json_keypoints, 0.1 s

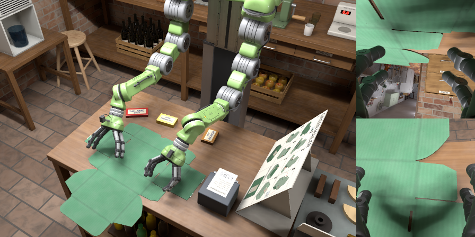R 751 -126 53, 73 16 -66, 11 -99 -11, 126, tips 18 -74 147, 18 74 147, -18 72 147, -18 -74 147. L 755 150 51, 73 -15 -66, 12 99 -10, 80, tips 19 49 147, 18 -47 147, -18 -47 147, -18 47 147. Base. Camera 1350 647 1071, -61 -41 -67, -55 83 -1
{"right": {"points": [663.2, -144.9, 132.8, 743.0, -54.1, 61.1, 759.7, -198.4, 45.8], "thumb": [18.4, -73.9, 146.6], "index": [18.4, 73.8, 146.7], "middle": [-18.4, 72.0, 147.3], "ring": [-18.4, -73.8, 146.7]}, "left": {"points": [666.6, 168.6, 130.6, 760.5, 199.5, 46.2, 748.8, 100.7, 56.3], "thumb": [18.7, 48.6, 146.8], "index": [18.4, -47.4, 146.9], "middle": [-18.4, -47.5, 146.8], "ring": [-18.4, 47.2, 146.9]}, "base": [0.0, 0.0, 0.000]}

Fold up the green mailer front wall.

{"right": {"points": [662.7, -145.6, 135.3, 742.4, -54.8, 63.5, 759.1, -199.1, 48.2], "thumb": [18.4, -73.8, 146.7], "index": [18.4, 73.6, 146.7], "middle": [-18.4, 74.0, 147.0], "ring": [-18.4, -73.6, 146.7]}, "left": {"points": [665.9, 168.7, 133.3, 759.7, 199.6, 48.8, 748.0, 100.8, 58.9], "thumb": [18.9, 48.3, 146.5], "index": [18.4, -47.8, 146.9], "middle": [-18.4, -47.8, 146.8], "ring": [-18.4, 47.6, 146.9]}, "base": [0.1, 0.0, 0.000]}
